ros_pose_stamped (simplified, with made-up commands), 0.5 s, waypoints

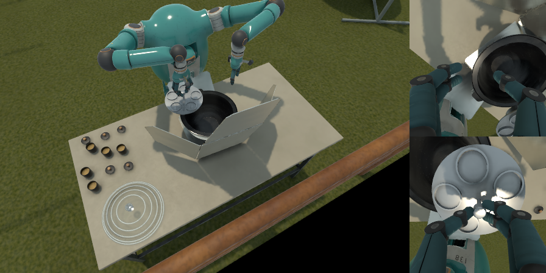R 400 -73 327, 0 0 -100, 19 -98 0, 12, tips 0 -14 145, 12 15 146, -12 15 146. L 386 213 323, 0 0 -100, 82 -58 0, 51, tips 0 35 146, 12 -33 147, -12 -34 147. Base. Camera 1190 -216 1185, -50 16 -85, 31 95 0
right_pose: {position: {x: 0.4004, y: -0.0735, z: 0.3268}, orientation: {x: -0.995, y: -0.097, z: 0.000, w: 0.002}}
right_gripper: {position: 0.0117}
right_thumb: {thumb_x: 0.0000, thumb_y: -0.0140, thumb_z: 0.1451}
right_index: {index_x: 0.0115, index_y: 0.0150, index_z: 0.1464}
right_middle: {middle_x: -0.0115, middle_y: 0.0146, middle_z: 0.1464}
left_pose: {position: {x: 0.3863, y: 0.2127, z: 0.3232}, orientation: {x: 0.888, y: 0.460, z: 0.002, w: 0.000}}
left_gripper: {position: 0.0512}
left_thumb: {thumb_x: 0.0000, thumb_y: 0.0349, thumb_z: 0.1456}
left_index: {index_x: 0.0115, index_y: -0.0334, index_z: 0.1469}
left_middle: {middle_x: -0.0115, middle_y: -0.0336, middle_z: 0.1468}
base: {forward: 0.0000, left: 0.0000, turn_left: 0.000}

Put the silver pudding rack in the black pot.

right_pose: {position: {x: 0.4386, y: 0.0345, z: 0.2783}, orientation: {x: -0.992, y: -0.128, z: 0.000, w: 0.006}}
right_gripper: {position: 0.0000}
right_thumb: {thumb_x: 0.0000, thumb_y: 0.0000, thumb_z: 0.1390}
right_index: {index_x: 0.0115, index_y: 0.0036, index_z: 0.1417}
right_middle: {middle_x: -0.0115, middle_y: 0.0037, middle_z: 0.1420}
left_pose: {position: {x: 0.3863, y: 0.2128, z: 0.3225}, orientation: {x: 0.888, y: 0.460, z: 0.001, w: 0.000}}
left_gripper: {position: 0.0517}
left_thumb: {thumb_x: 0.0000, thumb_y: 0.0346, thumb_z: 0.1458}
left_index: {index_x: 0.0115, index_y: -0.0337, index_z: 0.1469}
left_middle: {middle_x: -0.0115, middle_y: -0.0339, middle_z: 0.1469}
